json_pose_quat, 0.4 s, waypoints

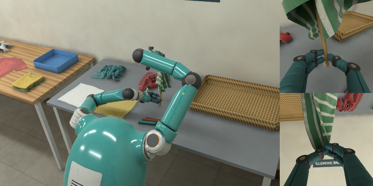R 565 -12 413, 91 0 -42, 0 100 0, 0, tips 0 -3 142, 12 2 143, -12 7 145. L 555 5 98, 72 -49 -50, -57 -82 -1, 5, tips 0 11 143, 12 -12 146, -12 -12 146. Base. Camera -714 -715 1153, 68 47 -56, 50 -86 -10
{"right": {"position": [0.565, -0.012, 0.413], "rotation": [0.540, -0.001, 0.842, 0.002], "gripper": 0.000, "thumb": [0.000, -0.003, 0.142], "index": [0.012, 0.002, 0.143], "middle": [-0.012, 0.007, 0.145]}, "left": {"position": [0.555, 0.005, 0.098], "rotation": [0.145, 0.827, -0.258, 0.477], "gripper": 0.005, "thumb": [0.000, 0.011, 0.143], "index": [0.012, -0.012, 0.146], "middle": [-0.012, -0.012, 0.146]}, "base": [0.000, 0.000, 0.000]}

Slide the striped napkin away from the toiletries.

{"right": {"position": [0.565, -0.012, 0.412], "thumb": [0.000, 0.014, 0.132], "index": [0.012, -0.009, 0.137], "middle": [-0.012, -0.009, 0.137]}, "left": {"position": [0.539, 0.016, 0.098], "rotation": [0.122, 0.867, -0.266, 0.402], "gripper": 0.000, "thumb": [0.000, 0.006, 0.142], "index": [0.012, -0.008, 0.145], "middle": [-0.012, -0.007, 0.144]}}
